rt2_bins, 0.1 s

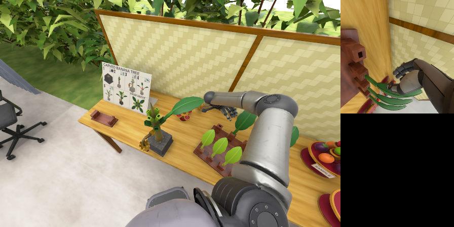R 402 -488 192, -75 -33 -57, 51 -84 -18, 25, tips 13 20 105, 17 58 105, 3 58 106, -11 58 102. Base. Camera 123 -24 743, 59 -18 -79, -29 -96 0

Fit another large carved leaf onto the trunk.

0 121 125 125 127 128 129 177 128 128 128 128 128 128 128 128 128 128 128 128 128 128 128
